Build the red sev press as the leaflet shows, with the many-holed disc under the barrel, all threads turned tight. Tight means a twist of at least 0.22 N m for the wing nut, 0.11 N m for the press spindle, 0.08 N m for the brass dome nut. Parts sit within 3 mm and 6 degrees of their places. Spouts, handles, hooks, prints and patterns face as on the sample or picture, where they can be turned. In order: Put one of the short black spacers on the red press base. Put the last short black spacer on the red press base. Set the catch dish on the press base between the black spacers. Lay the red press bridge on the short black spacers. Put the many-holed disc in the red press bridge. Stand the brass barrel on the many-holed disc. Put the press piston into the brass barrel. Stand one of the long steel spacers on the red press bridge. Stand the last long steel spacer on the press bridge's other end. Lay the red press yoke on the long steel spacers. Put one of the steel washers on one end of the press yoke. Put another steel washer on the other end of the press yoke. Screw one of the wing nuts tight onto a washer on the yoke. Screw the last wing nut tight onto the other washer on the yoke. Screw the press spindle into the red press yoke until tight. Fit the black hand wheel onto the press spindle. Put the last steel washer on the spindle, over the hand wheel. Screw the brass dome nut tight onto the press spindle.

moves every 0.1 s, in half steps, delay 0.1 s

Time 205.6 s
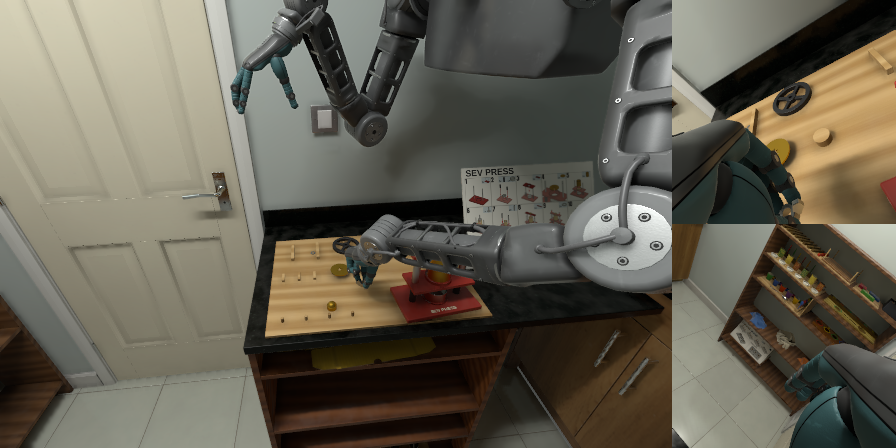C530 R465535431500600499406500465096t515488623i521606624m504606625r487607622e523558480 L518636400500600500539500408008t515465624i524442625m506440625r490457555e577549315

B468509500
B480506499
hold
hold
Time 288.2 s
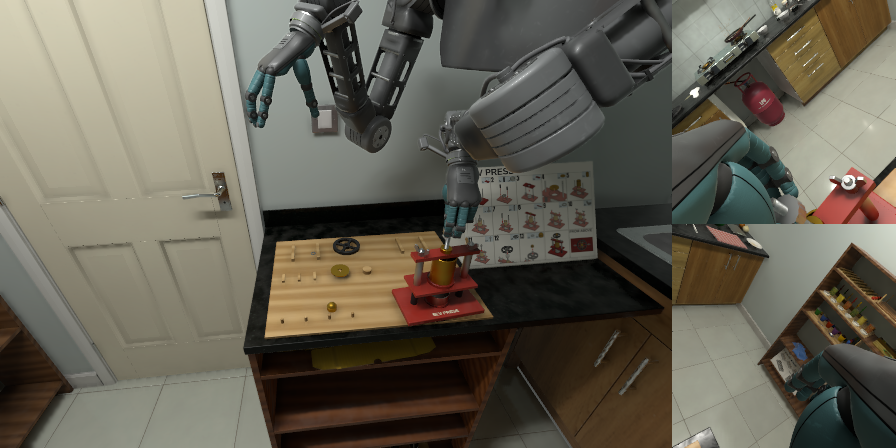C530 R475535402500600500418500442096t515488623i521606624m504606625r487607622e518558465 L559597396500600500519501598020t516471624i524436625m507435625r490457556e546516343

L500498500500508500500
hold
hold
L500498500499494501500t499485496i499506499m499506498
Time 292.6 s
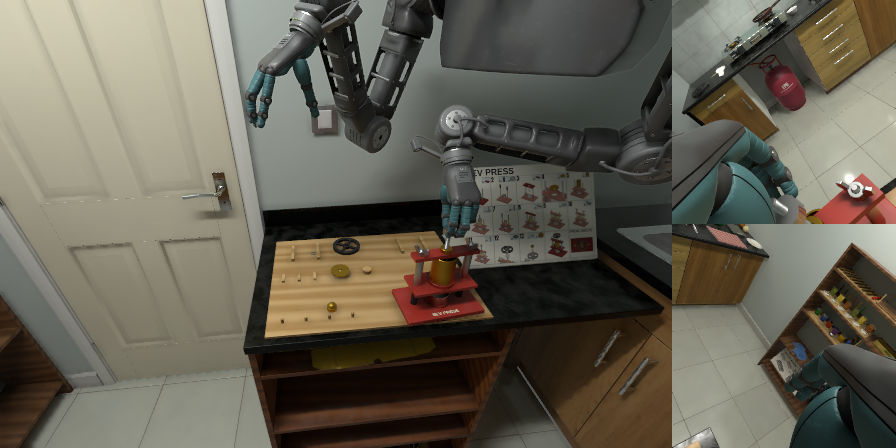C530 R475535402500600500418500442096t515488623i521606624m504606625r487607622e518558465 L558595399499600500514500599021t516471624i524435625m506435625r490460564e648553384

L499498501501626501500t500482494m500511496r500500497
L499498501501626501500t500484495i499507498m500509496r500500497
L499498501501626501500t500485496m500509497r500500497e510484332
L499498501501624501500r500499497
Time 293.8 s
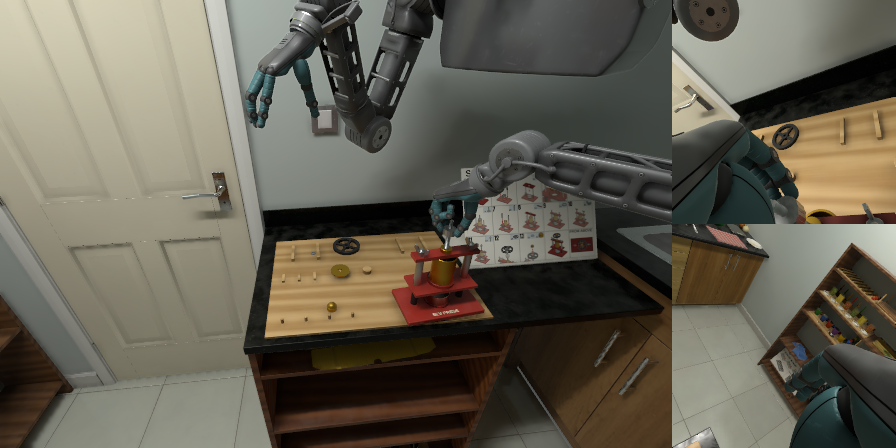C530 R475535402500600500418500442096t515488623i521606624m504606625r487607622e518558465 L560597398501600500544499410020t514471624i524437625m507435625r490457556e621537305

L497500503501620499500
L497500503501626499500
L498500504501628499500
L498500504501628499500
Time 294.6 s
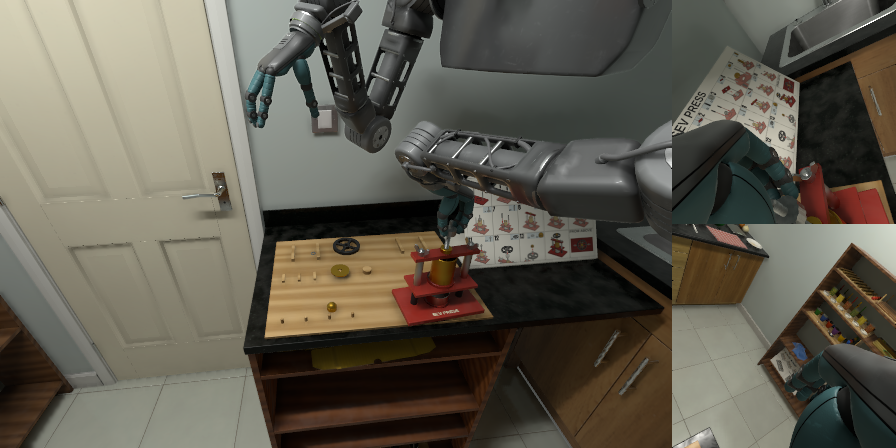C530 R474535402500600500418500442096t515488623i521606624m504606625r487607622e518558465 L559597396500600499405500469020t515471624i524437625m506436625r490457556e571530318

L501500504500628500500
L501500504500628500500
L501500501499626501500e464508567
L500500503499626501500e498536555
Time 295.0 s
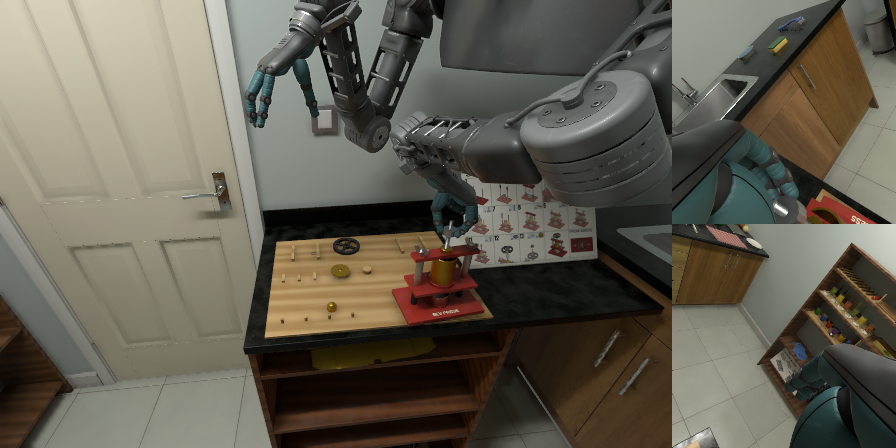C530 R474535402500600500418500442096t515488623i521606624m504606625r487607622e518558465 L559597396500600500416500554020t516471624i524437625m506436625r490457556e557527332

L501500501499626501500e493518544
L501500501497620503500e471484534
L500500500497602503500t499479493i498508497m500509497e469474522
L500498503499588501500e456452526
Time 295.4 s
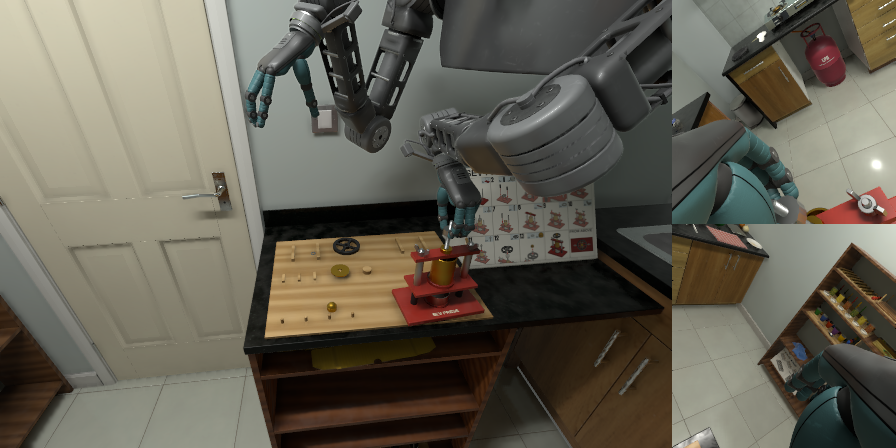C530 R474535402500600500418500442096t515488623i521606624m504606625r487607622e518558465 L559597396500600500484500599020t516472624i524437625m506436625r490457556e554526338

L500498503499568501500e440424535
L501500501499542501500e446428538
L501500501499518501500e469456528
hold
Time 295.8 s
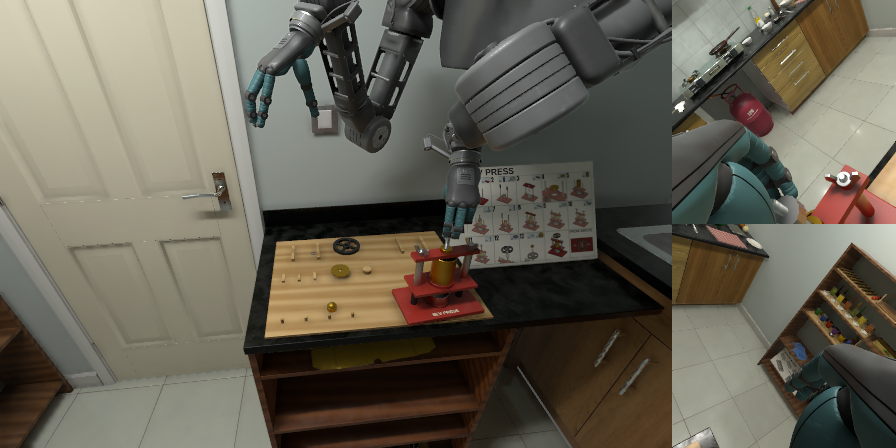C530 R474535402500600500418500442096t515488623i521606624m504606625r487607622e518558465 L559597396500600499524501597020t516471624i523436625m506436625r490457556e545514344

hold
hold
L500500500500496503500t498484495i499506498m500507497
L500500500500484503500t499495498i500502499m500503499e518528487
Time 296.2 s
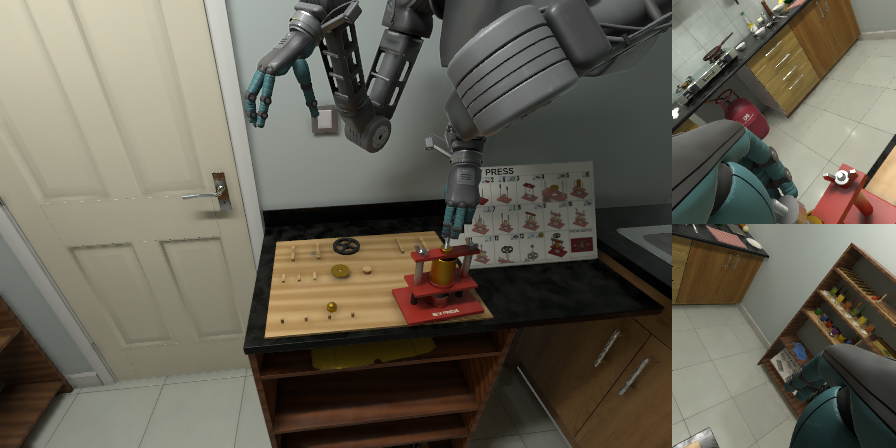C530 R474535402500600500418500442096t515488623i521606624m504606625r487607622e518558465 L559597396500600499524500597020t516471624i524436625m507436625r490457556e544514344

L499498501499450501500t500501500i500499500m500499500e556580463
L500500500499414501500t501503500i500496500m500497500
L501500501499390501500t501504500i500495500m500495500
L497500503499382501500t500504500i500494500m500494500r500502504e551550476
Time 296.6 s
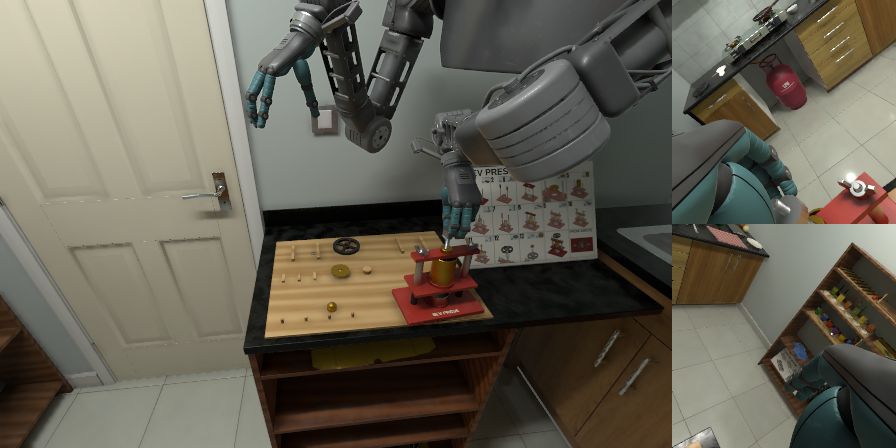C530 R475535402500600500418500442096t515488623i521606624m504606625r487607622e518558465 L559597396500600499473501596028t516475624i524433625m507433625r490457556e556528337

L499500501499380501500i500496501r500503506e529516469
L500500500499380501500r500503507e511488461
L499498501500380500500r500501506e525494448
L499500501500380500500
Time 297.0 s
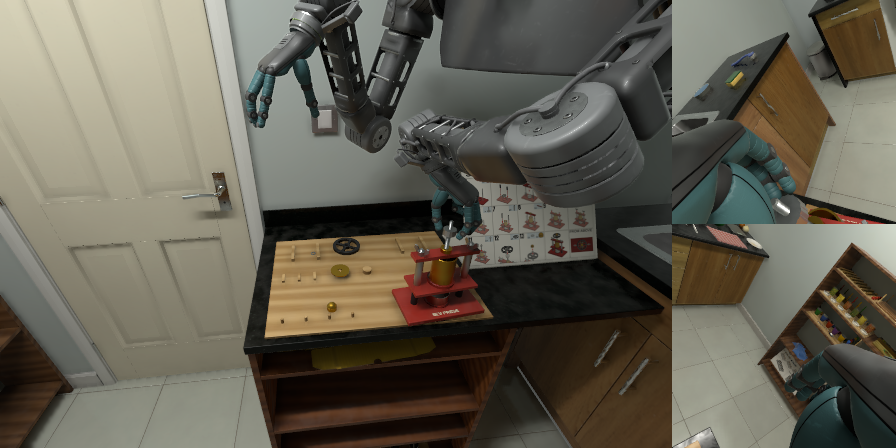C530 R474535402500600499418500442096t515488623i521606624m504606625r487607622e518558465 L559597397500600499410500543034t515478624i524429625m507428625r490461563e561530329

L501500501500380500500r500499502
L501500501500380500500
L500500500500380500500r500500501
L501502499500380500500e616524441
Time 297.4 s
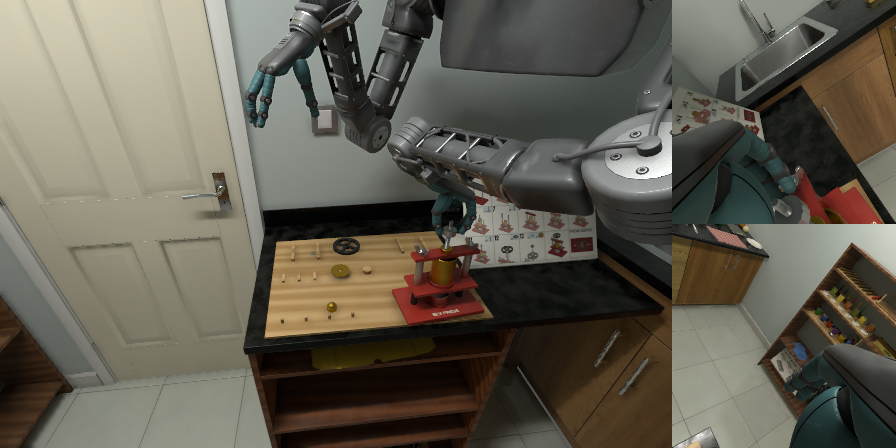C530 R475535402500600499418500442096t515488623i521606624m504606625r487607622e518558465 L560597397501600499408500461035t515478624i524429626m507428625r490460566e578535316

L501500499500380500500
L501500499500380500500
L500500500499380501500
L500502500499380501500
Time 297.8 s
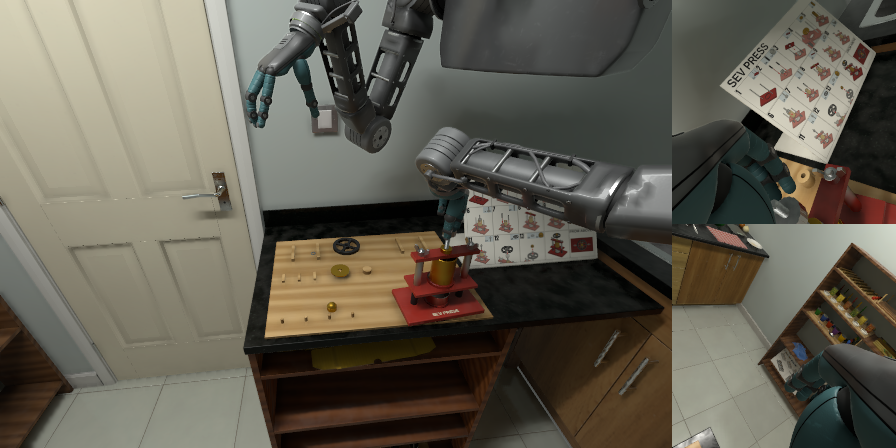C530 R475535402500600499418500442096t515488623i521606624m504606625r487607622e518558465 L560597397502600499468499405035t515478624i524429626m507428625r490460566e603538307

L501500501499380501500
L500500503500380503500
L501498504500382503500e634520544
L500500503500384503500
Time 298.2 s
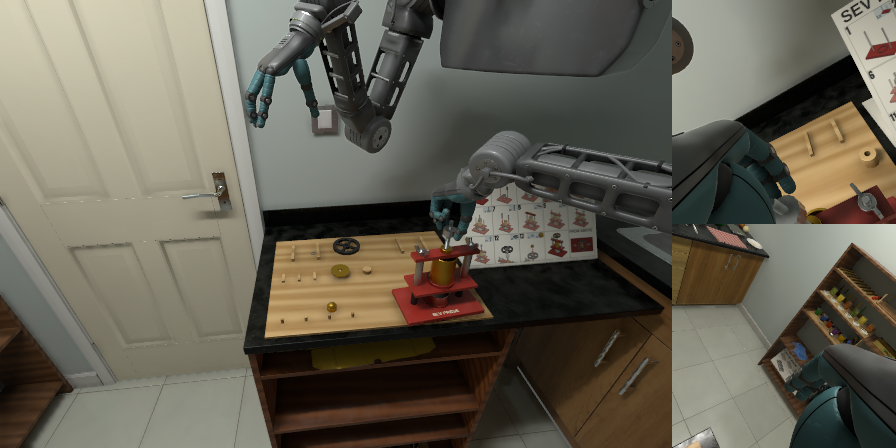C530 R475535402500600499418500442096t515488623i521606624m504606625r487607622e518558465 L560597398502600500549499413035t515478624i524429626m507428625r490460566e629540309

L500500503499384501500
L499500501499384501500
L498498504499382501500
L499498501497380503500
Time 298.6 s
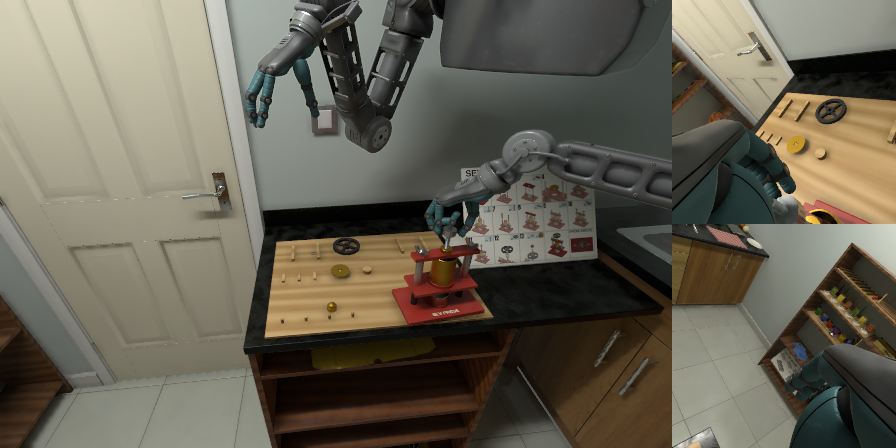C530 R475535402500600499418500442096t515488623i521606624m504606625r487607622e518558465 L560597399501600502597499474035t515478624i524429626m507428625r490460566e651546331

L499498501496376501500e556526670
L499498501497376500500
L499498501497376500500
L500498503497378500500e484502671
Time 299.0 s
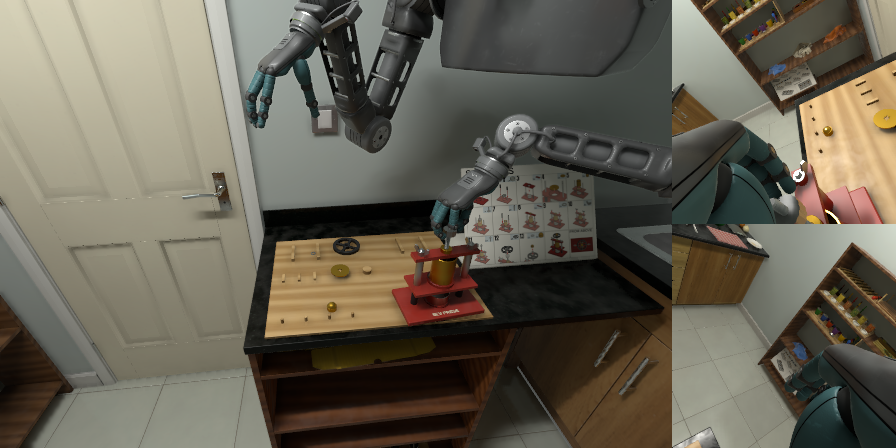C530 R475535402500600500418500442096t515488623i521606624m504606625r487607622e518558465 L559596399500600502583499555035t515478624i524429626m507428625r490460566e659550365

L500498503497378500500
L497498503497378500500t500497500i500504500m500504500
L498498504499382499500t500490500i500505500m500505500e429490628
L497496503499390499500i500506500m500505500e411510572
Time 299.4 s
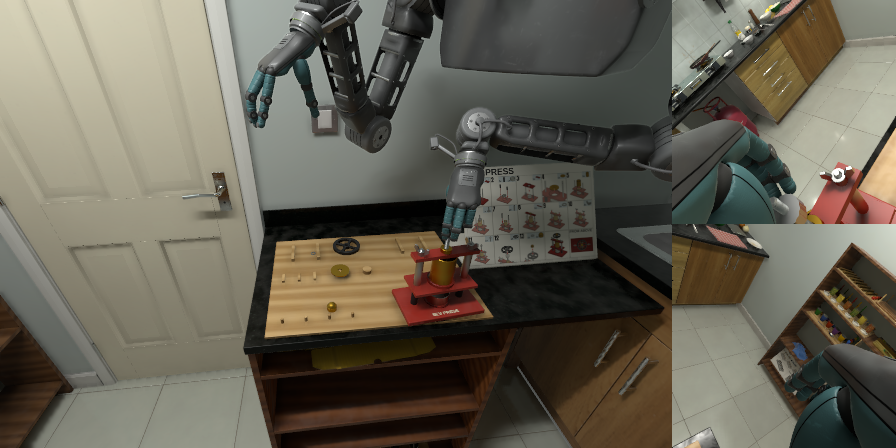C530 R475535402500600500418500442096t515488623i521606624m504606625r487607622e518558465 L559596399498600501515499599028t515475624i524432626m507432625r490460566e650548394

L496496501499420499500t500496500i500506500m500505500e425522524
L496496501499458499500t500502500i500500499m500505500e453518499
L499496501499504499500t502493498i499503499m500503499r500500499e486518470
L500498503500540500500t502483495i499507498m499506497r500500497e522506464
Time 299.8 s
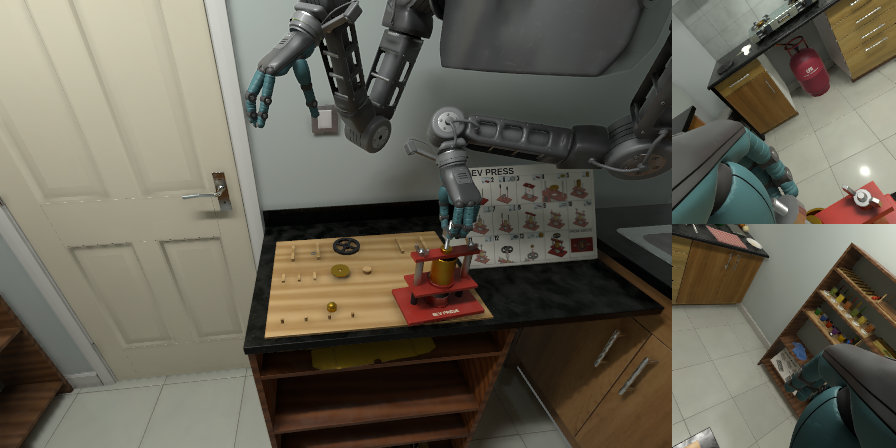C530 R475535402500600500418500442096t515488623i521606624m504606625r487607622e518558465 L558596399498600500481500598023t515472624i524434625m507434626r490460566e641552395

L500500500500578500500t502481495i499509498m499508496e554500452
L501500501501606499500t501484496i499507498r500500497
L500500500500622500500i499508498m500509497r500500497
L499500499500624500500t501482494i498510497m500510496r500500497e544504345
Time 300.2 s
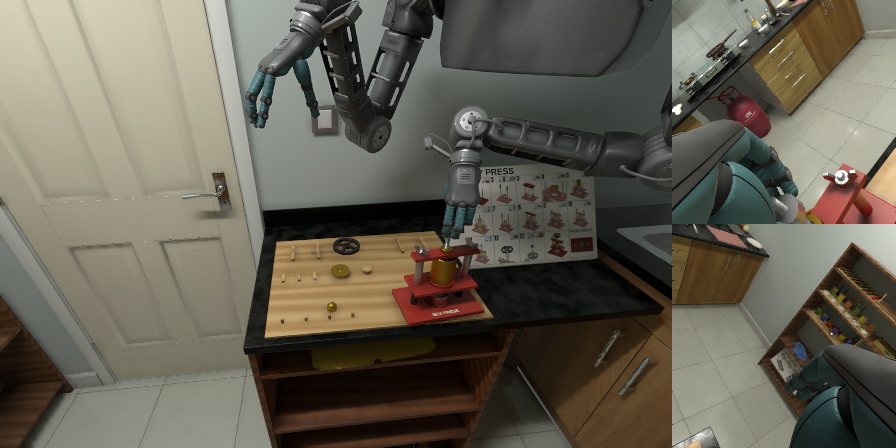C530 R475535402500600500418500442096t515488623i521606624m504606625r487607622e518558465 L559596399499600501546500589020t516470624i524435625m506434625r490460562e652552378

L500500500501624501500t501480493m500510496r500500497
L499500501501626501500t501478492i498511497m500511495r500499497e508486329
L499500501501626501500i499510497
L497500500501626501500t502479493r500499498e464472334
